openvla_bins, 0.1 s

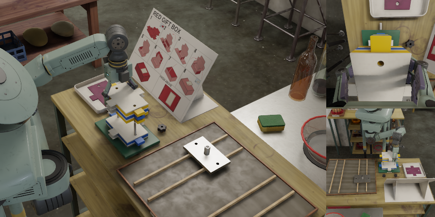R -155 -37 1550, -3 76 64, 81 -36 46, 89. Base. Camera 1126, 3 -76 -65

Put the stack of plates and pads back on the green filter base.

127 130 131 128 128 128 148 128 128 128
